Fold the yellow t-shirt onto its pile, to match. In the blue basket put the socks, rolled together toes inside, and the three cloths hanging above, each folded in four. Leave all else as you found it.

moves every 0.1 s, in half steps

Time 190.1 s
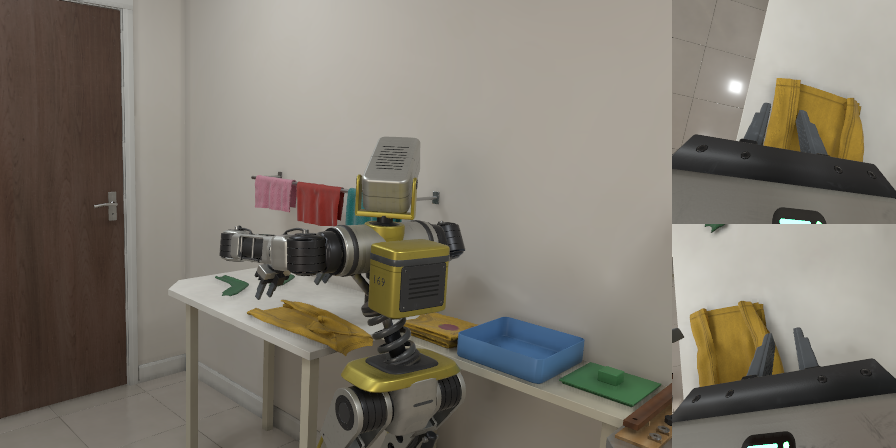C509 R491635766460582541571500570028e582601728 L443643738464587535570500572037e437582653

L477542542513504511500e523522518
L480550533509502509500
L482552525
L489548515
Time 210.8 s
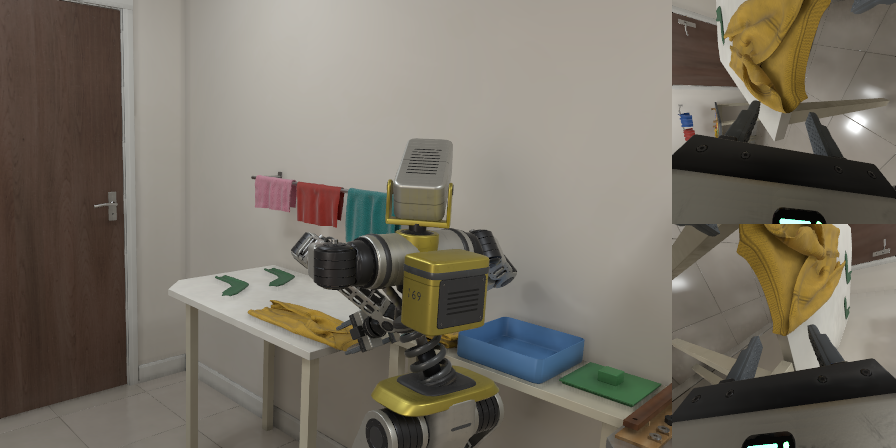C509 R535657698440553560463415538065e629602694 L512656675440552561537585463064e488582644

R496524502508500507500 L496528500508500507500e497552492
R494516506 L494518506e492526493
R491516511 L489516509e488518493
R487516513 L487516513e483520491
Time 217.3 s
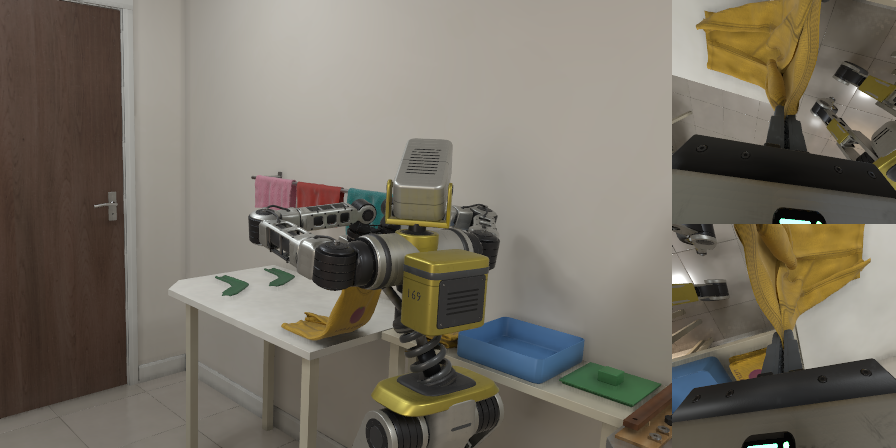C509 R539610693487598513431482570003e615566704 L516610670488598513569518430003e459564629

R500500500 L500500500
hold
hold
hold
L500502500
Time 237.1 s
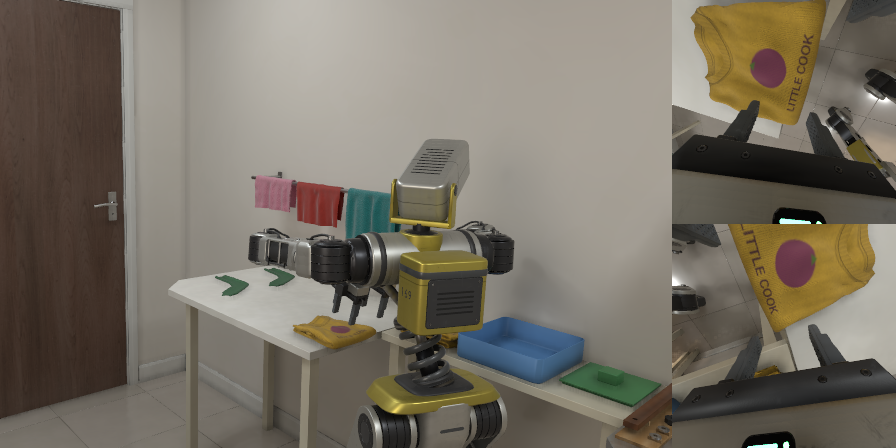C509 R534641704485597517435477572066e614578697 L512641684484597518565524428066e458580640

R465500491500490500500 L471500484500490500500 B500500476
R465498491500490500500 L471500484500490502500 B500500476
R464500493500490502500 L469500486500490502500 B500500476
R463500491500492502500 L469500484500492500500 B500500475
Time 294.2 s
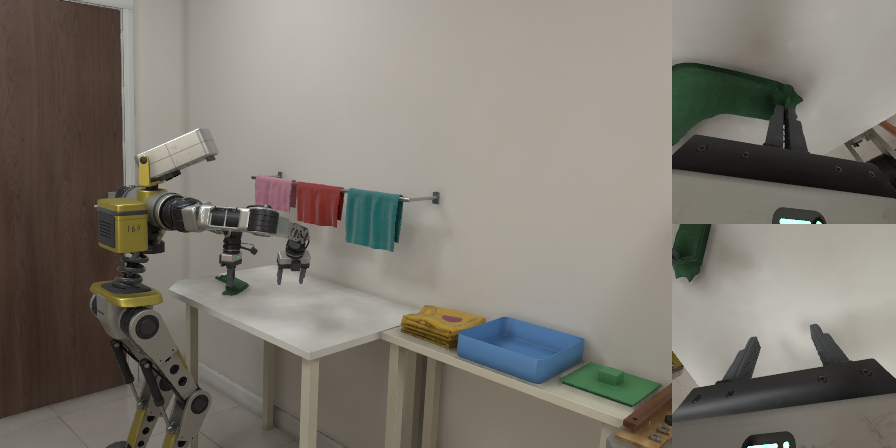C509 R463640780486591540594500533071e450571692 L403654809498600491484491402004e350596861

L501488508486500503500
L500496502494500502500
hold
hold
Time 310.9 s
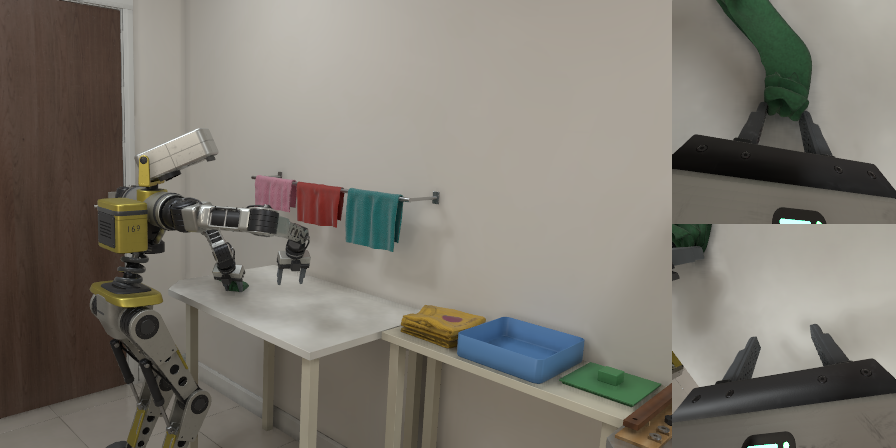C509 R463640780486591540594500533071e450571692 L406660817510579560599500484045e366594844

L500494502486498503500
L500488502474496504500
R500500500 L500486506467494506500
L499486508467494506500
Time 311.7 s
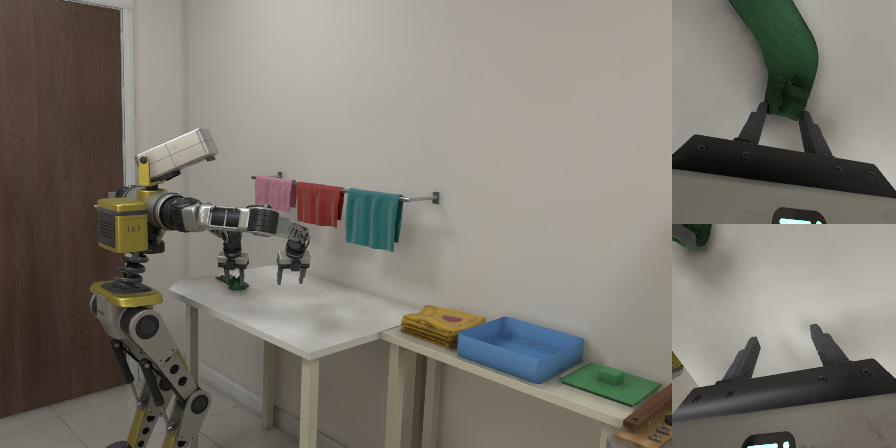C509 R463640780486591540594500533071e450571692 L406654820502597525600500491045e355592858

L499490516466492501500
L499490518466494501500
L501490518468494502500
L501492518468494502500
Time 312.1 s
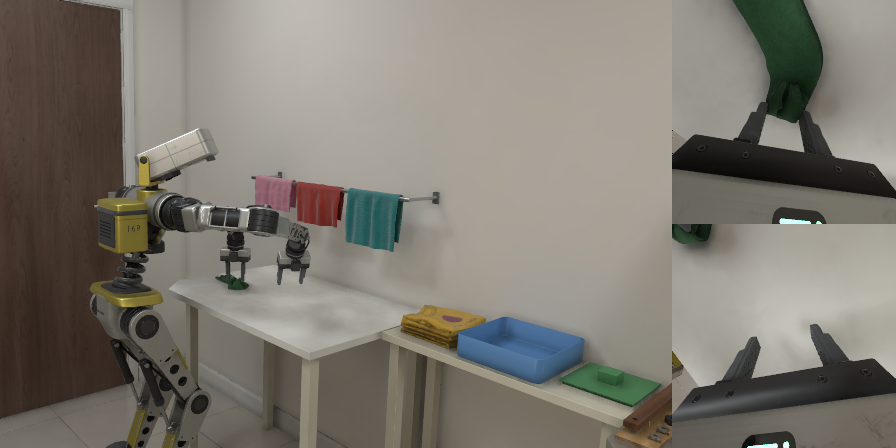C509 R463640780486591540594500533071e450571692 L405652823500600500600500496045e346594864

L499494518466494501500
L499496518468494502500
L501498512480496501500
hold
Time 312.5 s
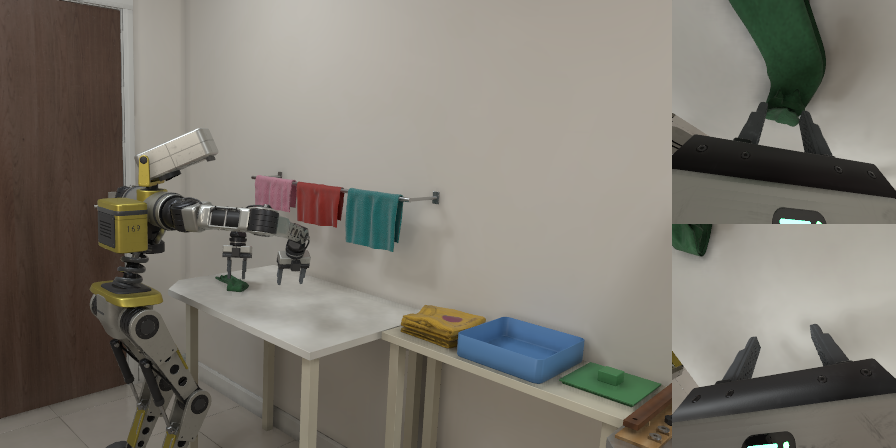C509 R463640780486591540594500533071e450571692 L405651827500598479600500500045e339597868

hold
hold
hold
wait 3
L498496496502508500500
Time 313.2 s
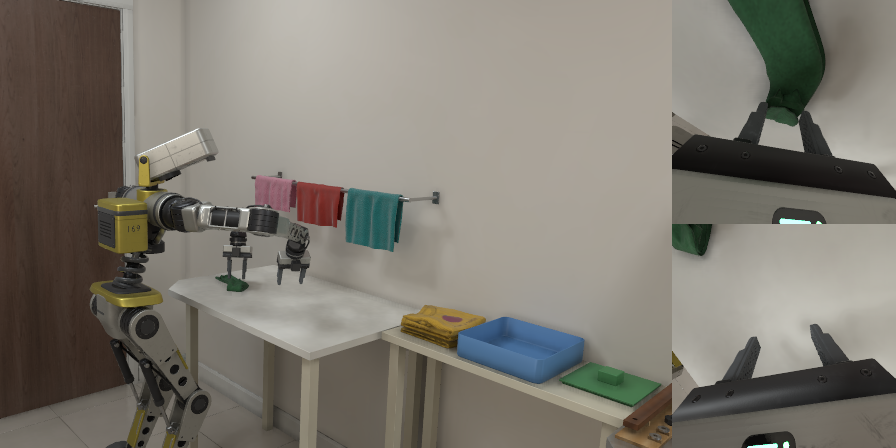C509 R463640780486591540594500533071e450571692 L405651827500598479600500500045e339597868

L498494494504516498500
L499490490506526496500
L499488488508534497497
L499488488508536497500
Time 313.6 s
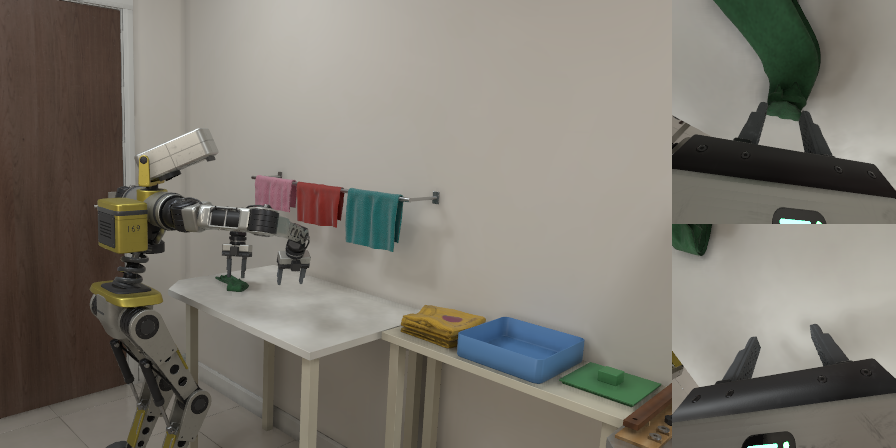C509 R463640780486591540594500533071e450571692 L405649825499599483598498482042e342595867

L499490488508536497500
L499492488508536497500
L499492490508536497500
L499494490508536497500
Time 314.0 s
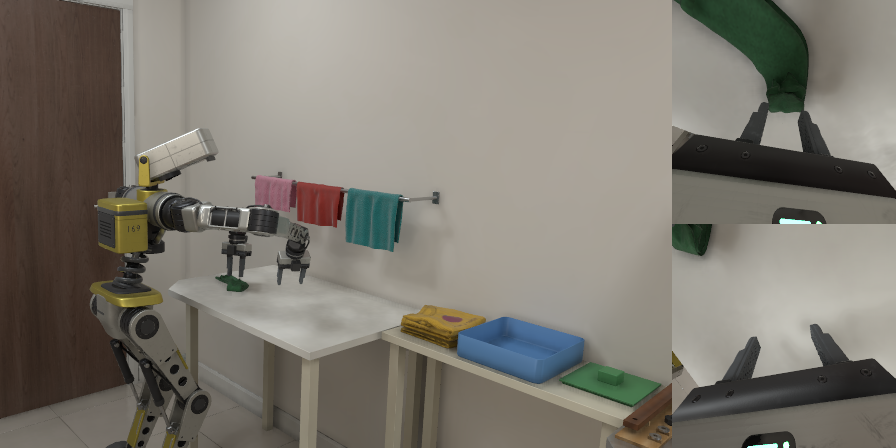C509 R463640780486591540594500533071e450571692 L405647822498599490590498457042e345593866

L499494490508536497500e512484497
L501496492508536497500e512484497
L501496492508536497497e510488497
L499498492508536497500e508490497
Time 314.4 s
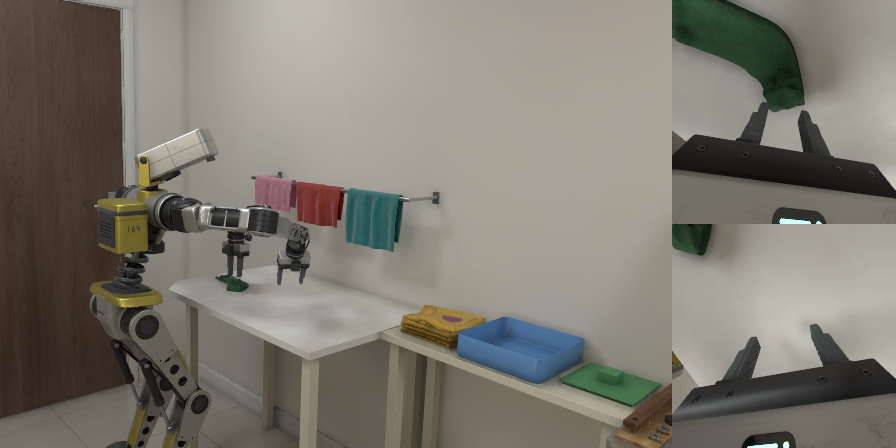C509 R463640780486591540594500533071e450571692 L405646821499600497575499434041e347590865

L498498494506536496500
L500500494504536498500
L500502494504536500500
L498502494504536500500
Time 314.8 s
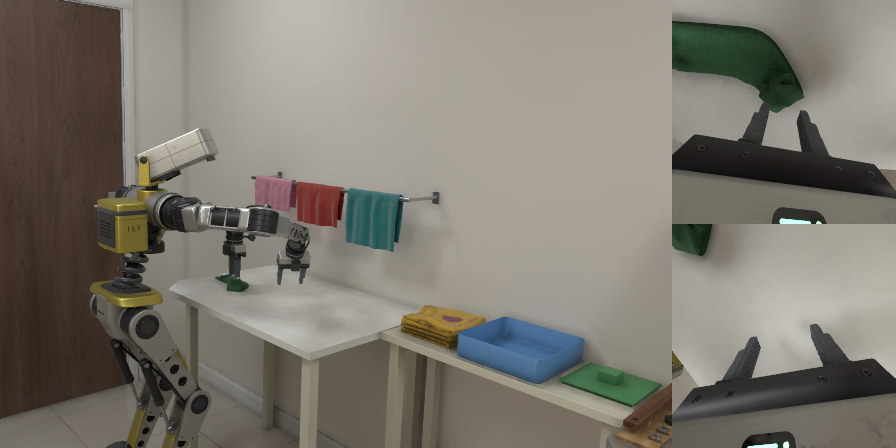C509 R463640780486591540594500533071e450571692 L405646819500600501555501416039e349589864

L499502492504536500500
L499504492504536502500
L498506494502538502500
L498508496502538500500
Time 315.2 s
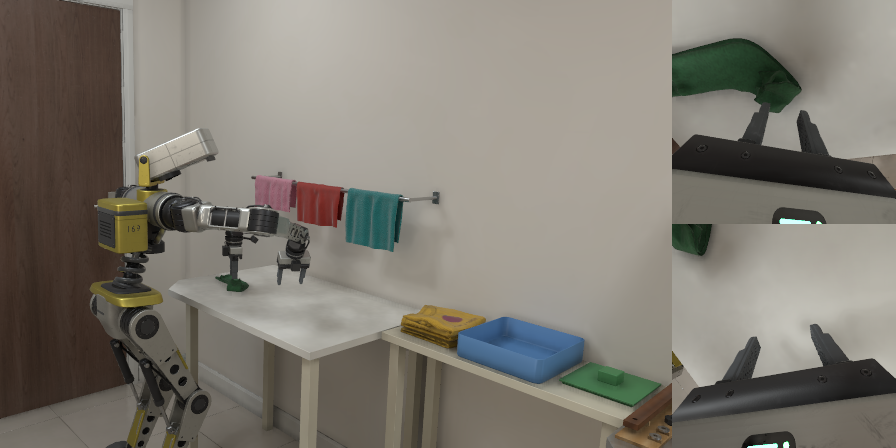C509 R463640780486591540594500533071e450571692 L404647818499600504530504405039e351588863

L498508496502536500500
L500510496504536500500
L500512496504536500500
L500512496504536502500
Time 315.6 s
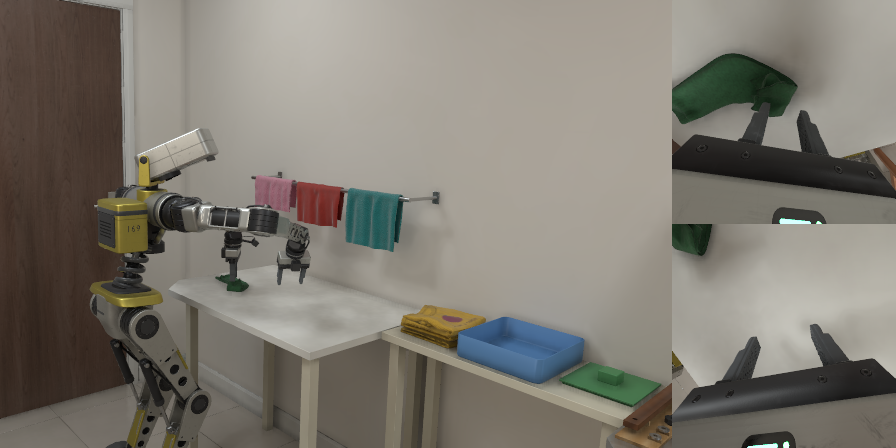C509 R463640780486591540594500533071e450571692 L404649817500600506503506400039e351588862

L500514498502534502500e506494496
L500522500502522500500
L500530500502510500500
L500532498502502500500
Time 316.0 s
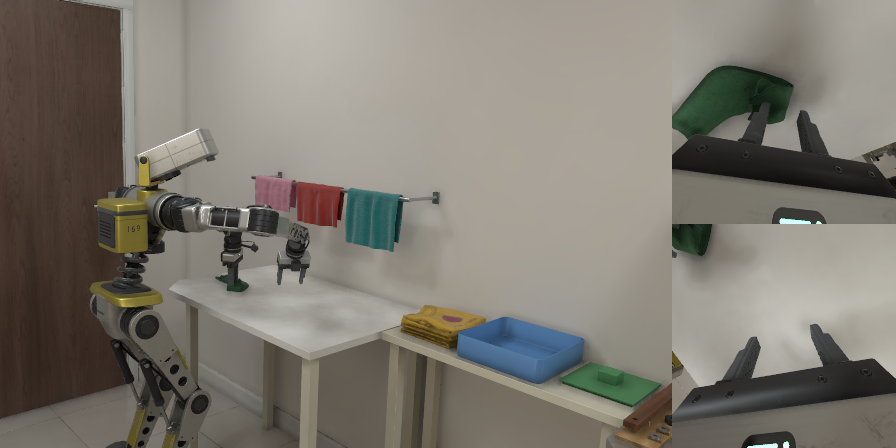C509 R463640780486591540594500533071e450571692 L404654816501600508486508401039e352589861

L500528500502500498500
L500516500502500498500
hold
hold
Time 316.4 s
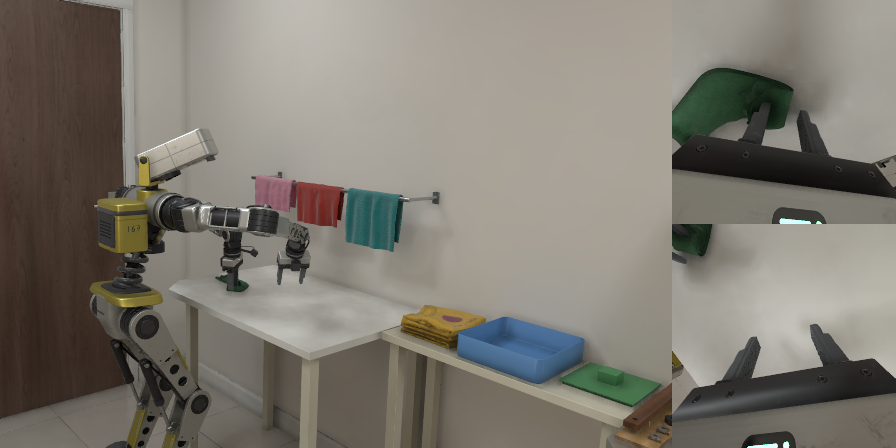C509 R463640780486591540594500533071e450571692 L404658816501600509486509401039e352591861

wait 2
L500502500
hold
L500504500
hold
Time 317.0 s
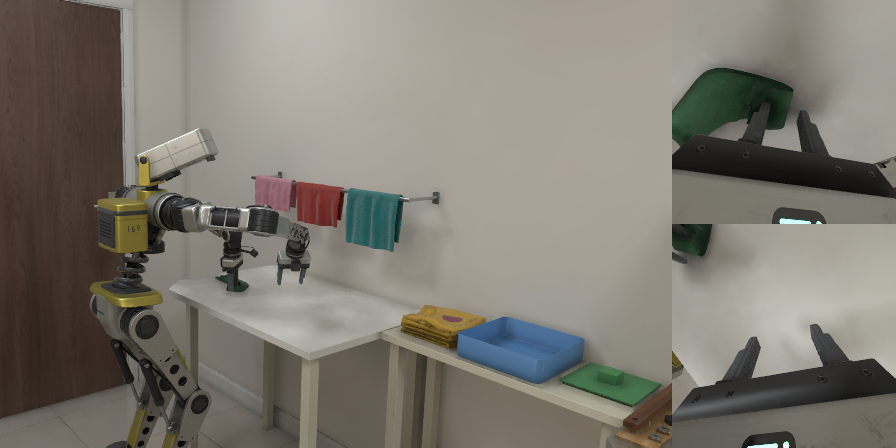C509 R463640780486591540594500533071e450571692 L404658816501600509486509401039e352591861

L500502500
L500502502
L500504502
hold
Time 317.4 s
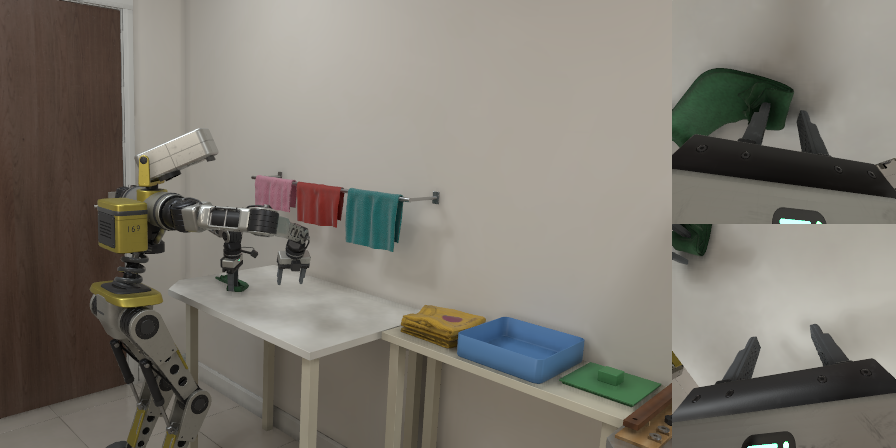C509 R463640780486591540594500533071e450571692 L404659817501600509486509401039e352591861

L500502500
L500502500500500500493
L500502502
L500500504500500500492
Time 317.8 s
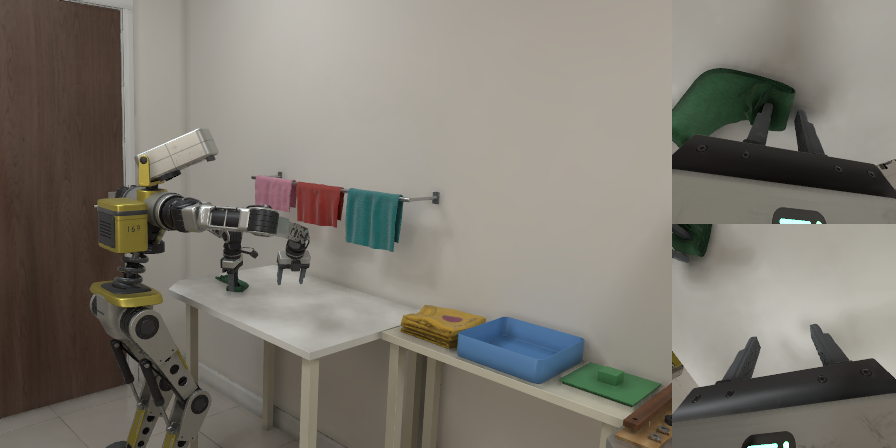C509 R463640780486591540594500533071e450571692 L404659817501600509486509401026e352591861

L502500504
L502502504500500500495
L502502506
L500502506500500500493
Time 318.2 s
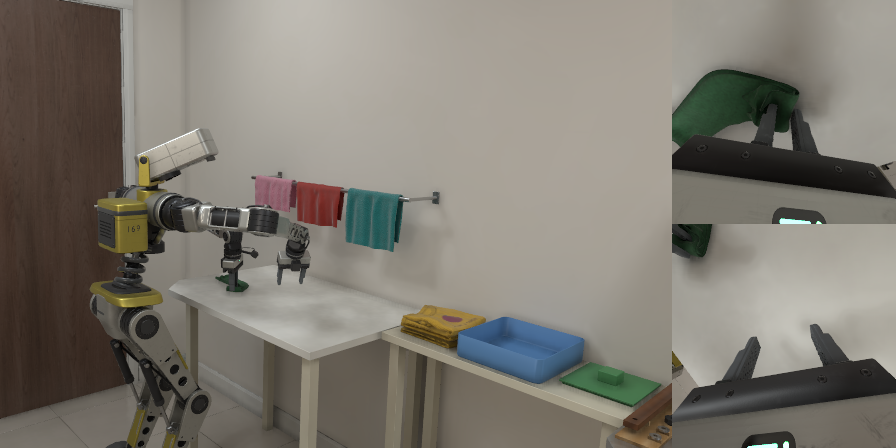C509 R463640780486591540594500533071e450571692 L404659818501600509485509401014e352591861

L500502506
L500504504500500500495
L502504504
L502502506500500500497
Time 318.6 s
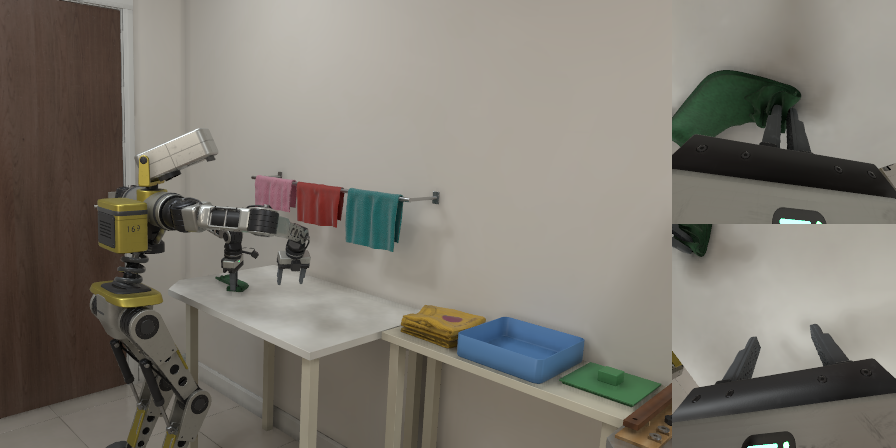C509 R463640780486591540594500533071e450571692 L405660819501600509486509401005e351591861

L502502506
L500504506
L500504504
L500504504
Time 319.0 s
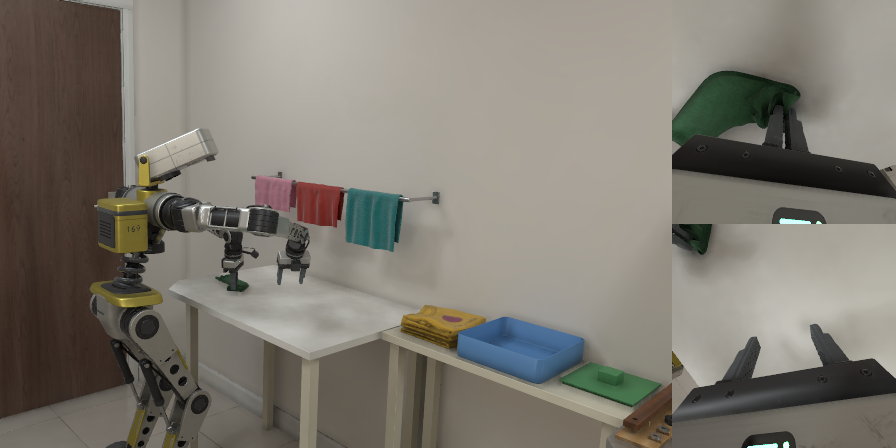C509 R463640780486591540594500533071e450571692 L405660820502600509485509401005e351591862

L500504504500500500490
hold
hold
L500504500
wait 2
L500494500498498502500
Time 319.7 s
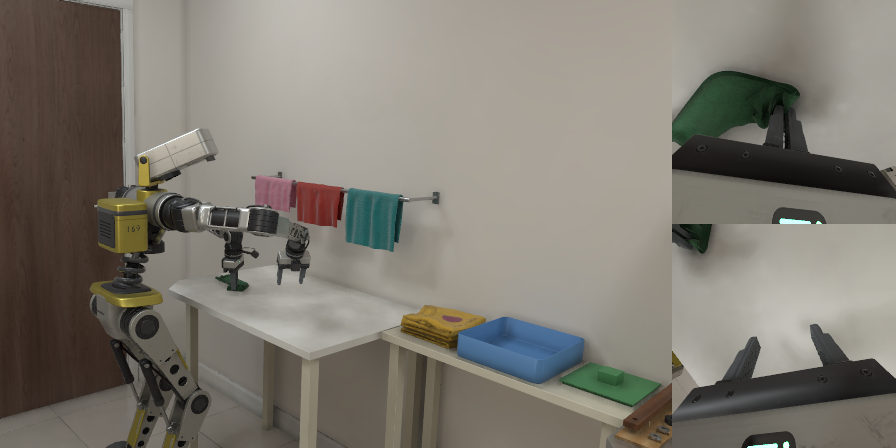C509 R463640780486591540594500533071e450571692 L405660820501600509486509401004e351591862

L500486502494498502500
L502478504488496501500
L500472506482494503500
L501470510476490502500
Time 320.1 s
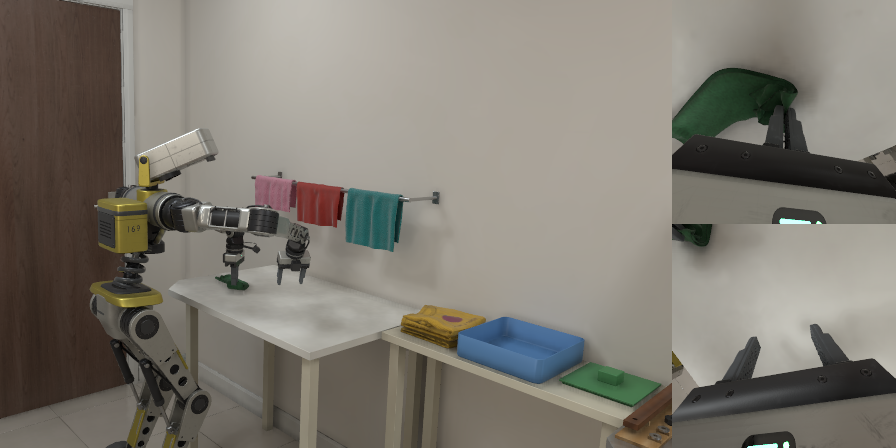C509 R463640780486591540594500533071e450571692 L405655821500600499489499401004e348590864

L501472514470490504500
L501480518466490503500
L501488520466488501500
L501494520466488501500
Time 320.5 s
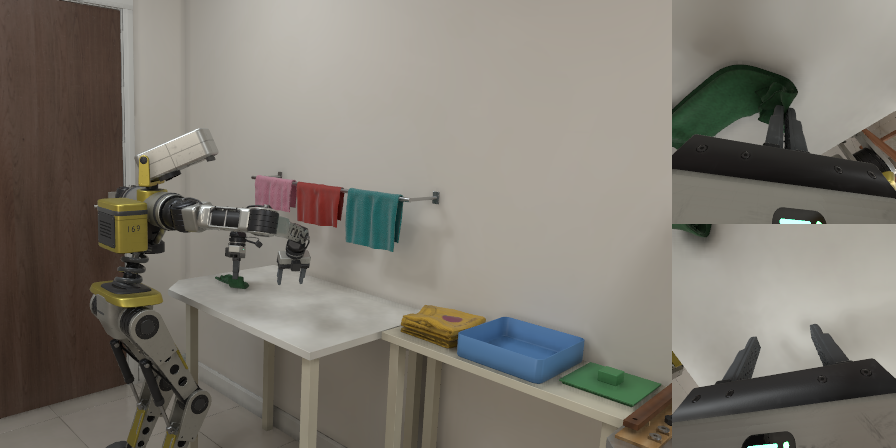C509 R463640780486591540594500533071e450571692 L405651825499597475498475403004e341592868

L501494520466488499500
L501496520466488499500
L498496522466488499500
L501500520466490499500
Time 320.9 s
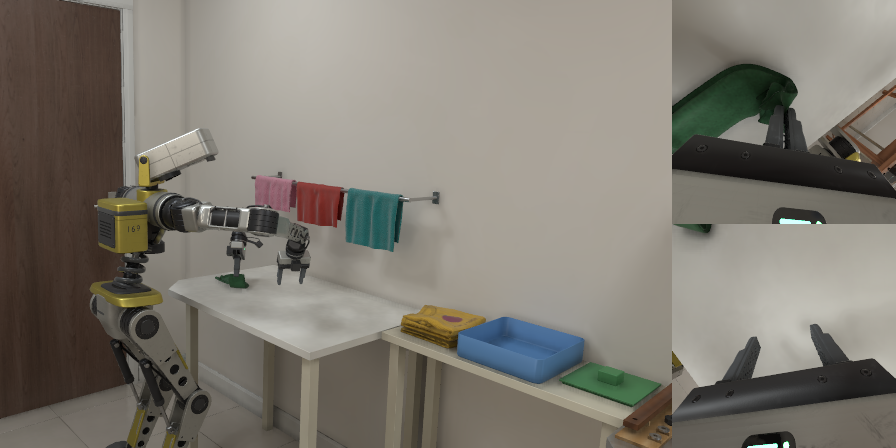C509 R463640780486591540594500533071e450571692 L405650830503587451505451413004e334597870

L501506520466488497500
L499512518468488498500
L499514516472490496500
L501512512478492496500
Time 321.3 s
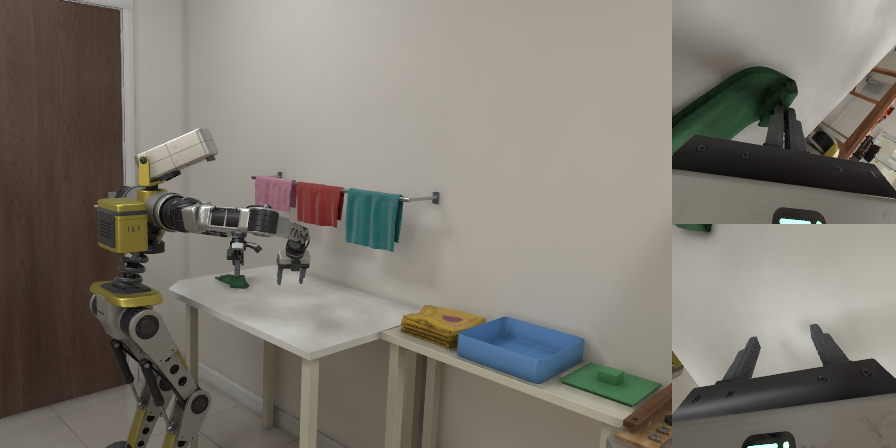C509 R463640780486591540594500533071e450571692 L405652833509574434510433426004e329603870

L501510510484494499500
hold
hold
L500500500500500500500
hold
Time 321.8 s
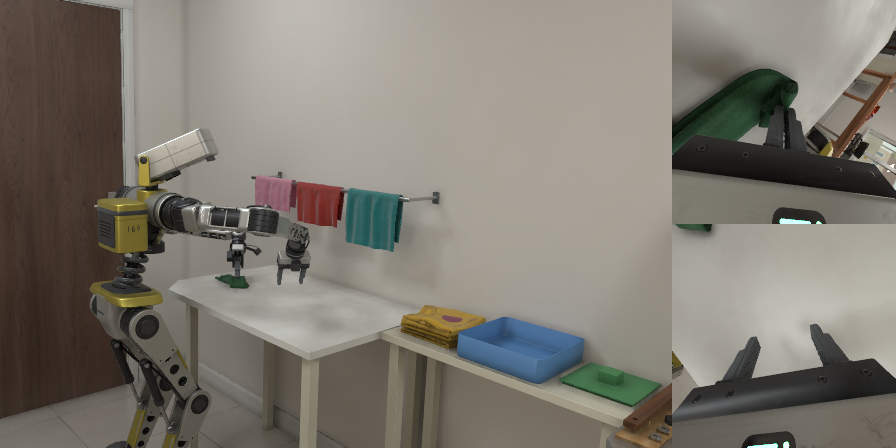C509 R463640780486591540594500533071e450571692 L405653834511571430511430430004e328605869

L498500498498500500500
L499490492494500500500
L499480488488500497500
L499474488484500497500
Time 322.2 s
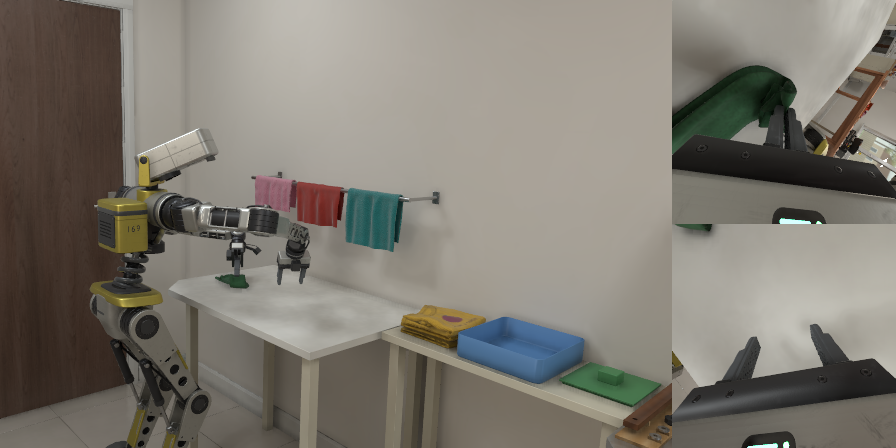C509 R463640780486591540594500533071e450571692 L405650833512567426510426434004e327605869

L499474490484500497500e498498502
L501472490484500499500
L501474492484500499500
L500484496488500499500
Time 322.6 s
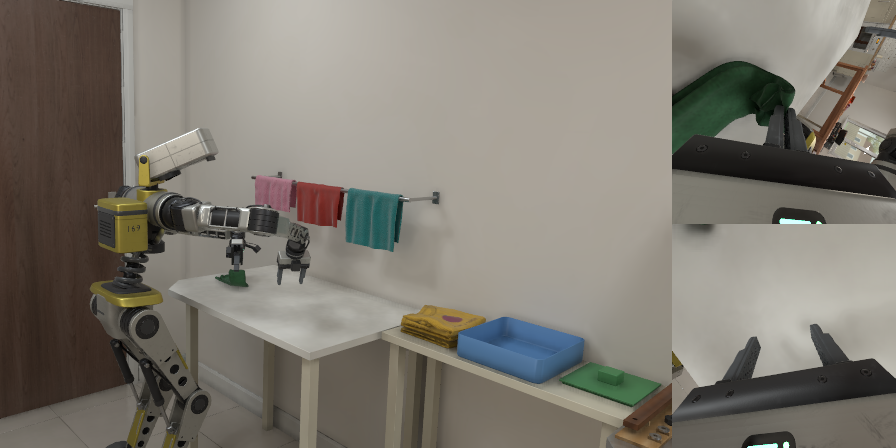C509 R463640780486591540594500533071e450571692 L405645831512558419509419443004e326605869

hold
hold
L500500498
L500502500
L498512506502498500500
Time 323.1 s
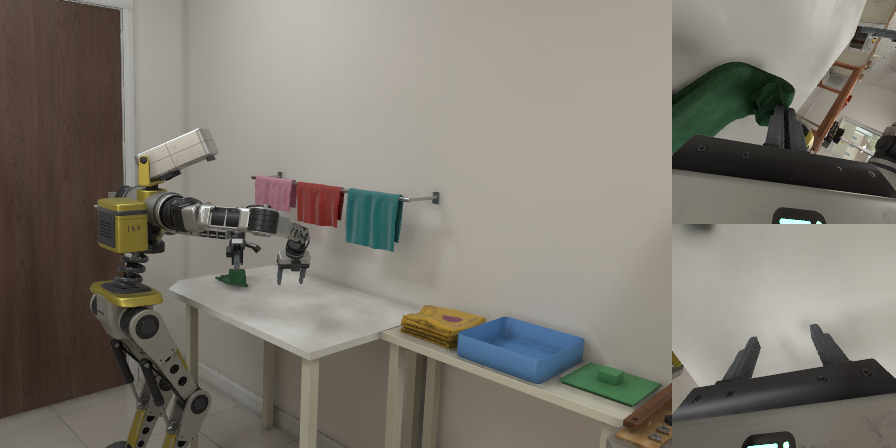C509 R463640780486591540594500533071e450571692 L405645831513557419509418443004e326606869

L497522512506496500500
L497528514510494501500
L499530514512494501500
L499532514512494501500
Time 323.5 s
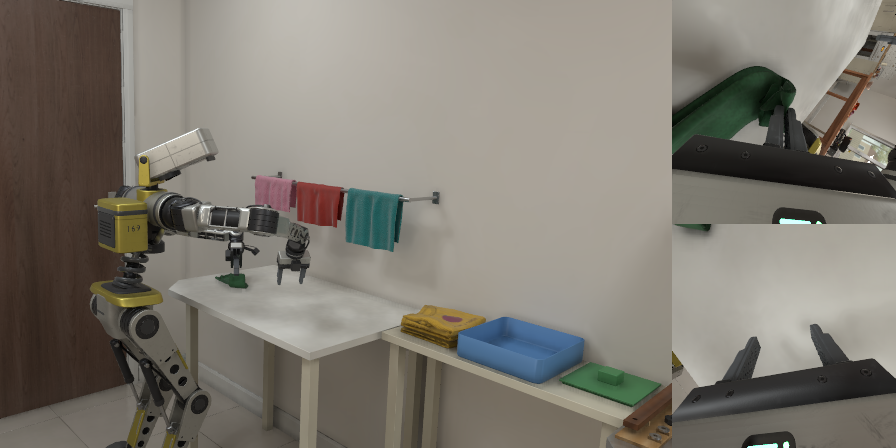C509 R463640780486591540594500533071e450571692 L404651834515563424512422438004e325606869

L499528512512494503514
L500512506508496503500
L500494500504498500518
L500482500
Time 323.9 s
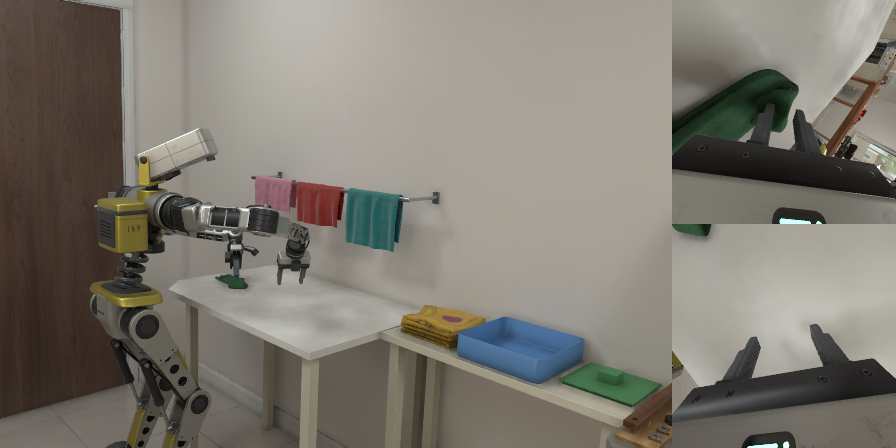C509 R463640780486591540594500533071e450571692 L404652835516567428514426435027e324606870

L498478504
L497476512
L497474520
L496468528
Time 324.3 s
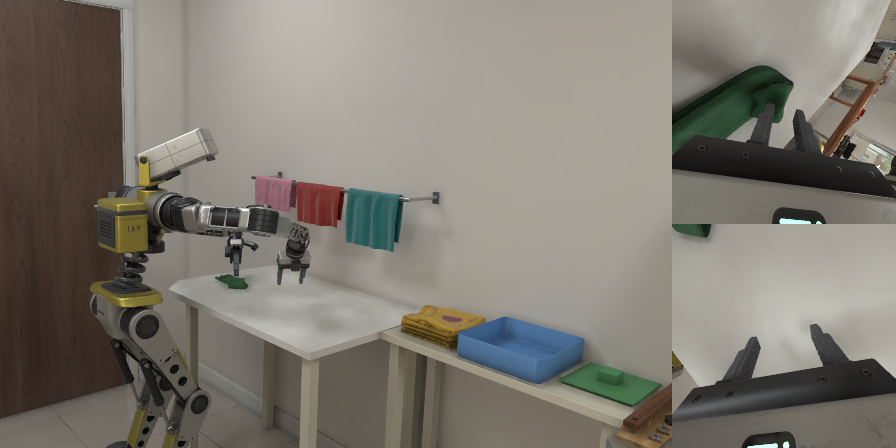C509 R463640780486591540594500533071e450571692 L403647838516567428514426435027e323604871

L494464528
L495476518
hold
hold
hold
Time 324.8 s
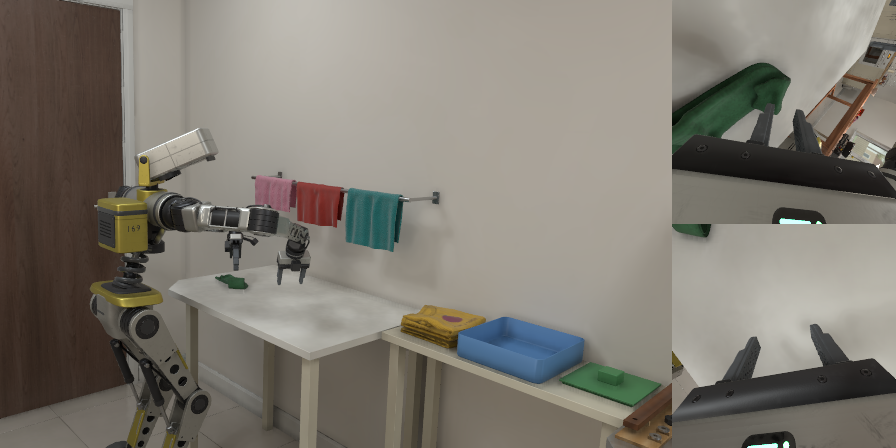C509 R463640780486591540594500533071e450571692 L403643841516567428514426435027e322602872

L502500498508502503507
L502500496518502503520e505476508
L500498494526502506500
L500500494532502506512
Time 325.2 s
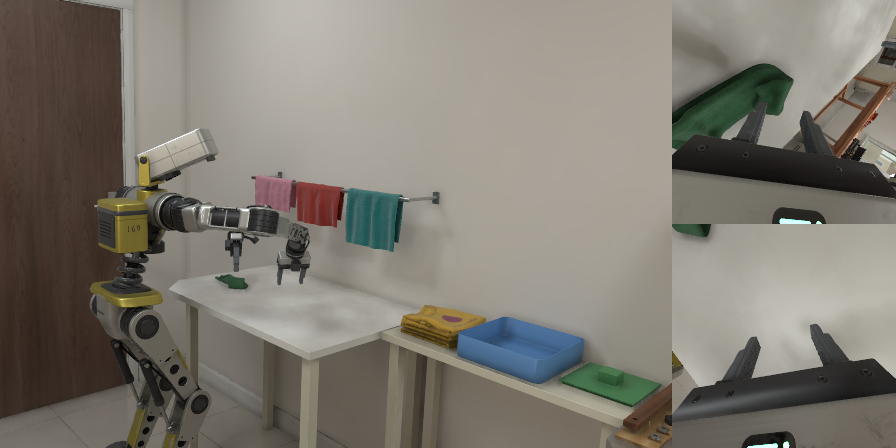C509 R463640780486591540594500533071e450571692 L403643840514575435515434427047e323598874

L501502492536502507500
L503502490538502507512
L503502488536502507500
L503504486535502509508
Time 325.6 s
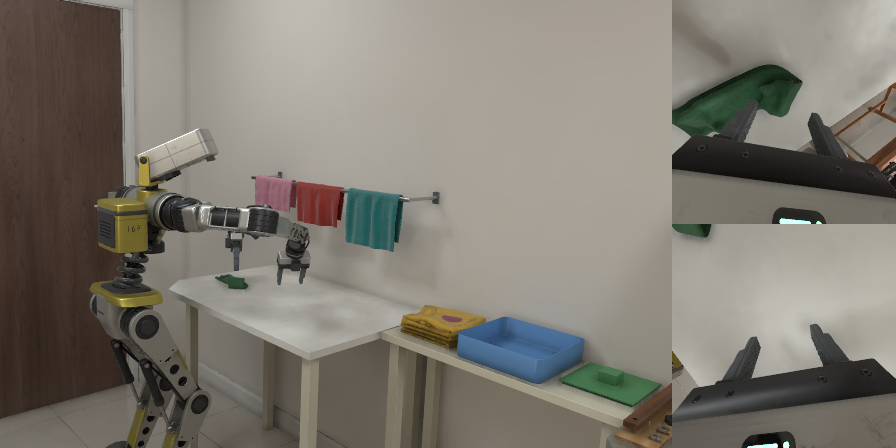C509 R463640780486591540594500533071e450571692 L403643838509590457517456412071e327592874

L501510482535502509500
L504514478536502507508
L504520478536500507500
L503522480534500507500
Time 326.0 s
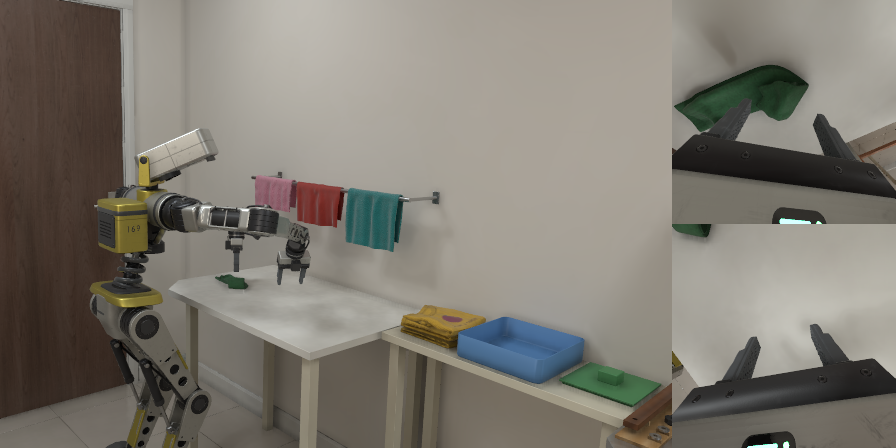C509 R463640780486591540594500533071e450571692 L404646834503598482518482403087e336588872

L503528486528500504500
L502532494520500503500
L500538498512500503500
L500540500506500500503
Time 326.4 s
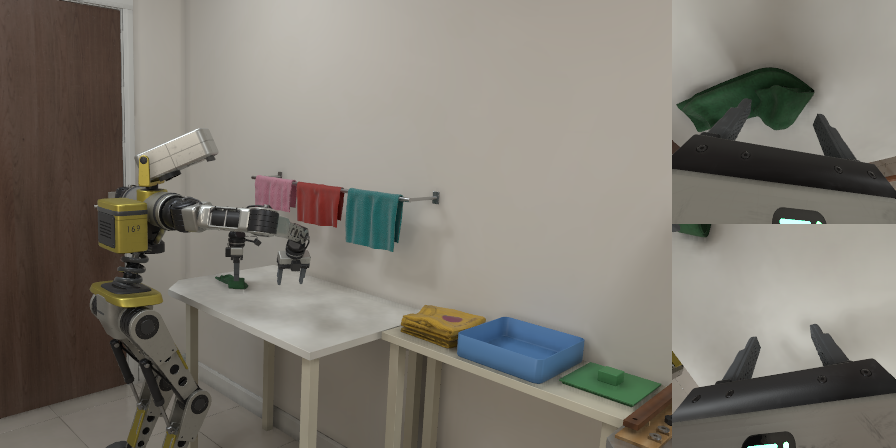C509 R463640780486591540594500533071e450571692 L404653832500600498518498402087e342589868

L500536498
L500528500502500500500
L500516500
hold
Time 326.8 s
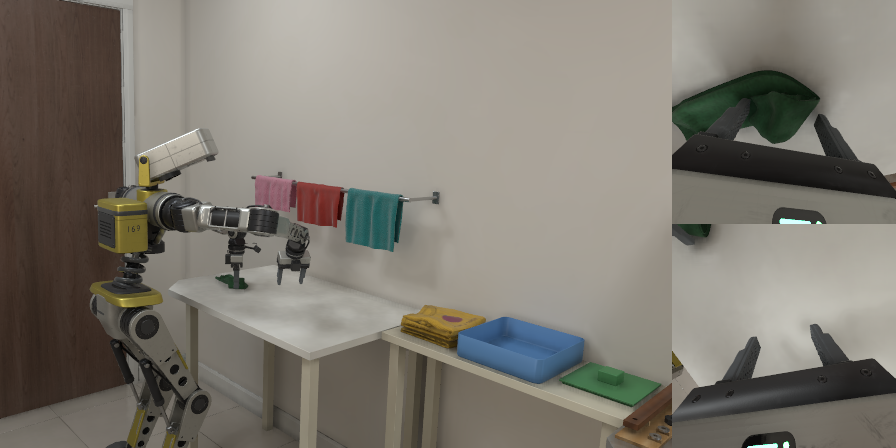C509 R463640780486591540594500533071e450571692 L404659832500600500518500402090e343592867

hold
hold
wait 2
L500500498500500500489
L500500494500500500479
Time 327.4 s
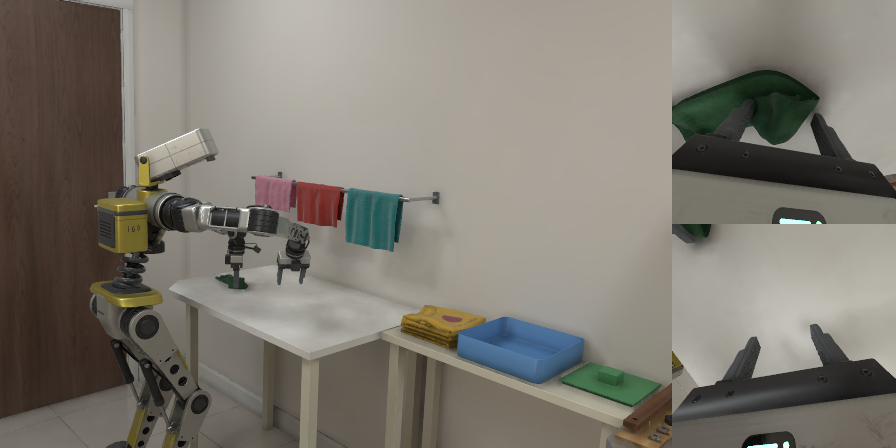C509 R463640780486591540594500533071e450571692 L404659832500600500518500402070e343592867

L501500490
L501500488500500500490
L501500488
L503500488500500500490
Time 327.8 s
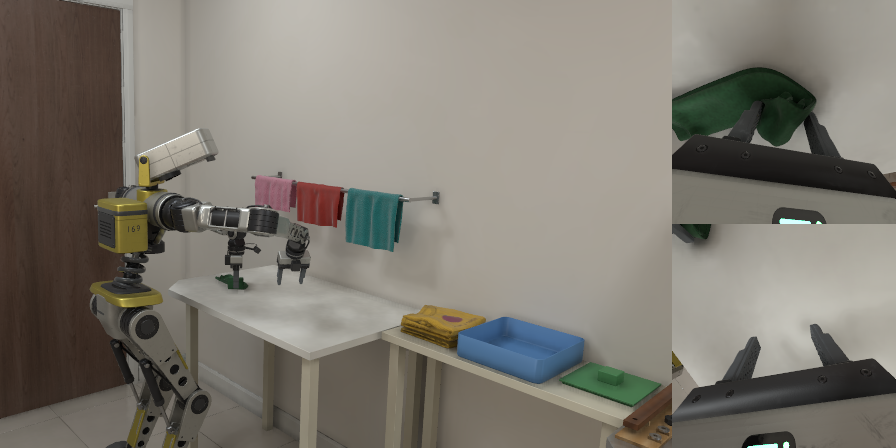C509 R463640780486591540594500533071e450571692 L405659829500600500518500402049e344592867

L503500490
L503500490
hold
hold
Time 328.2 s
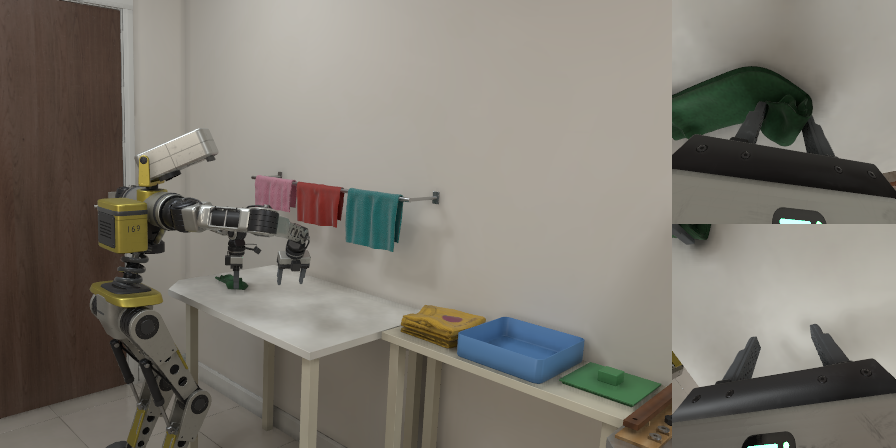C509 R463640780486591540594500533071e450571692 L405659828500600500518500402049e345593866

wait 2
L500500496500500500490
L501500492500500500490
L501500490500500500490
L501500492500500500490e506492498
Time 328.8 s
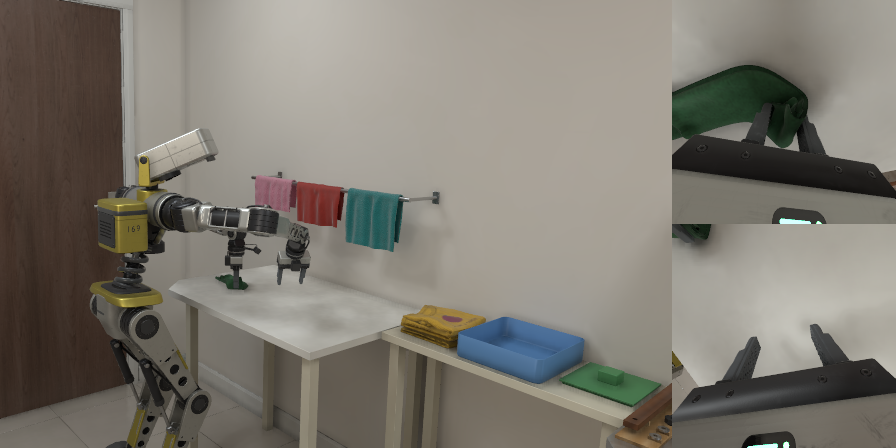C509 R463640780486591540594500533071e450571692 L405659826500600500518500402034e346593865

L501500492500500500490e506492498
L501500492500500500490
L501500492500500500491
L501500492500500500490
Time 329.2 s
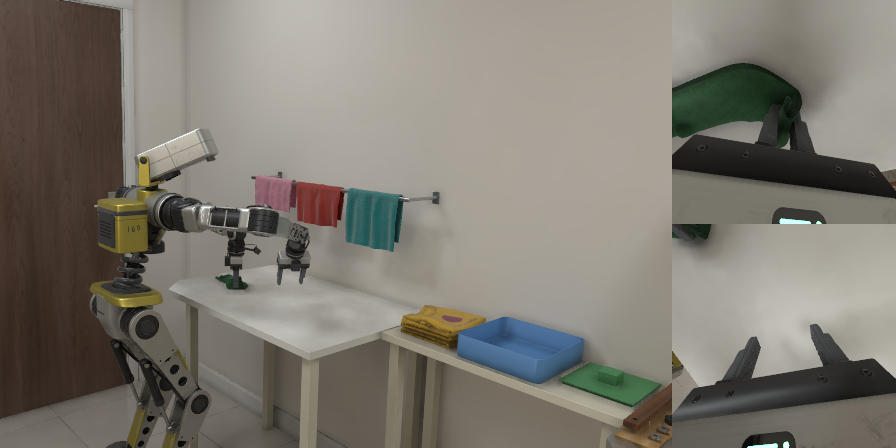C509 R463640780486591540594500533071e450571692 L405659825500600500518500402016e347592865

L501500492
L501500492500500500495
L500500494500500500495
L500500496
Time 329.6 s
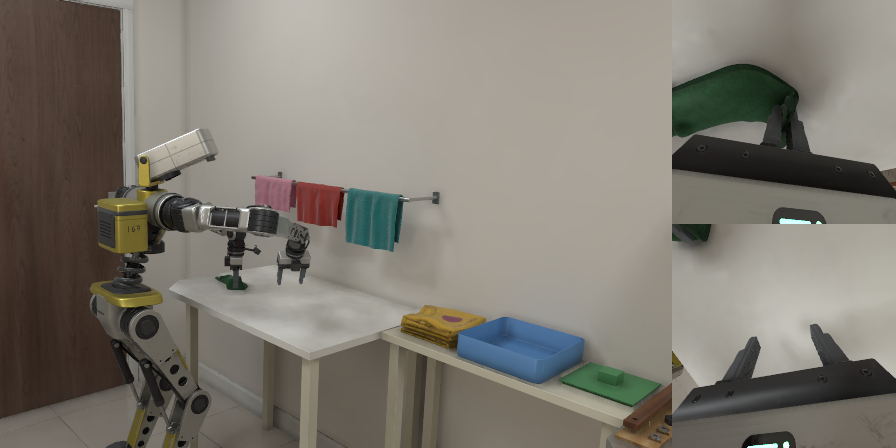C509 R463640780486591540594500533071e450571692 L406659823500600500518500402008e347592864

hold
hold
hold
L500496502494498498500
L500490504486498497500
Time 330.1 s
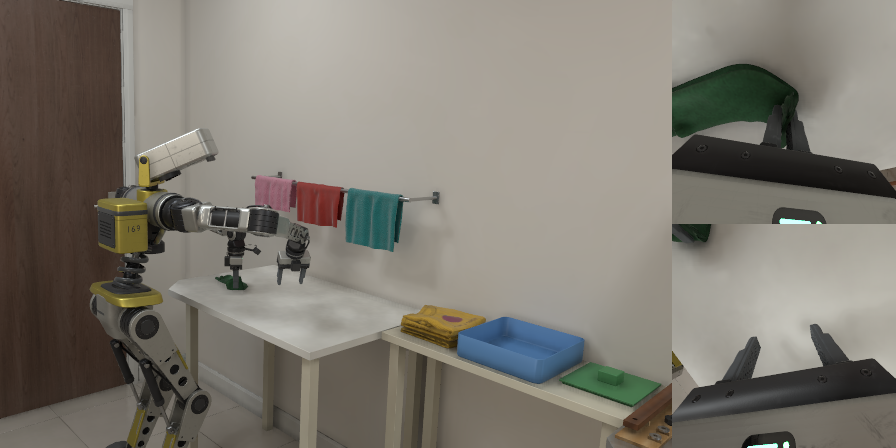C509 R463640780486591540594500533071e450571692 L406659823501600499519499402008e347592865

L497486508476498494500
L497486512470496494500
L497490512466494493500
L497492512465494491500
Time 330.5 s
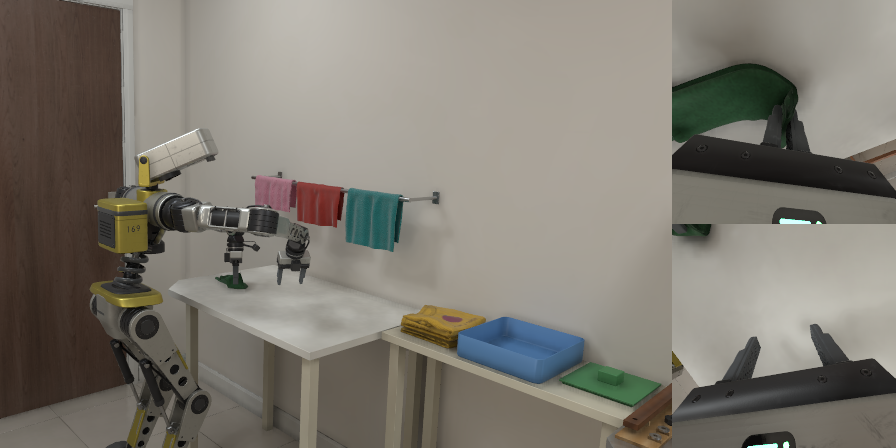C509 R463640780486591540594500533071e450571692 L405656825505598479521478405008e338595869

L497494512465494491500
L497494512465494491500
L499496512465492491500
L499496512465492489500
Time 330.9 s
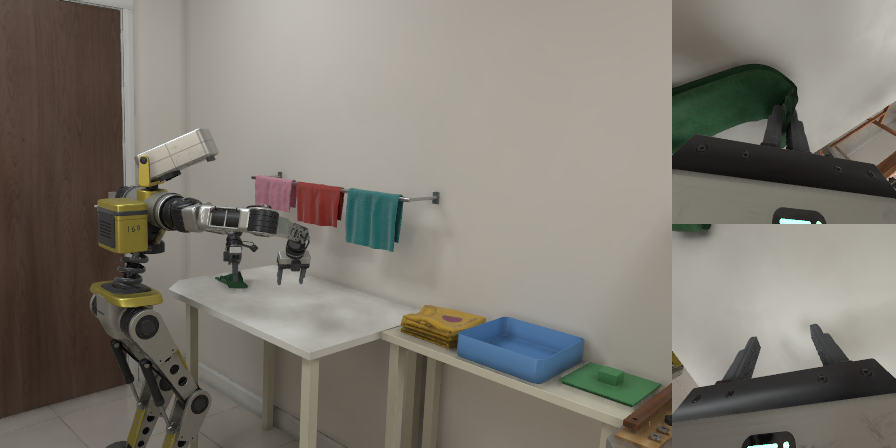C509 R463640780486591540594500533071e450571692 L404655828513588455523453415008e328600872

L497498512465492489500
L497500510465492489500
L499502510469492490500
L499504510473494490500
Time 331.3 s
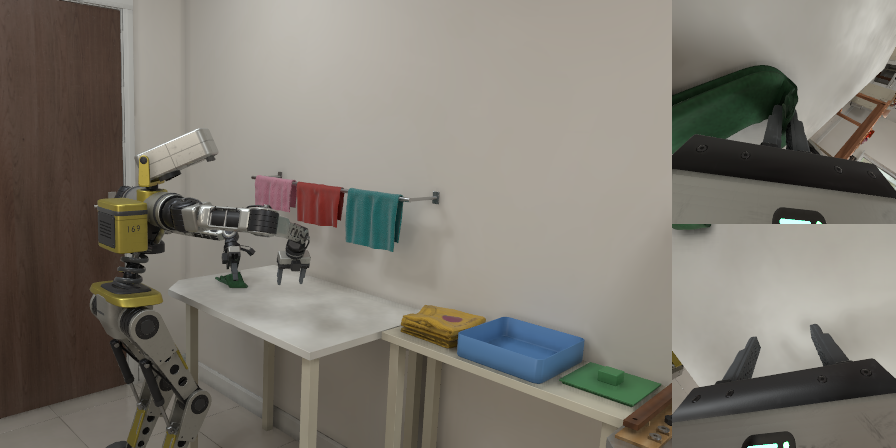C509 R463640780486591540594500533071e450571692 L404655830523573435523432431007e320606871

L497504508477494492500
L498504506482496495500
L500502502490498497500
L500500500
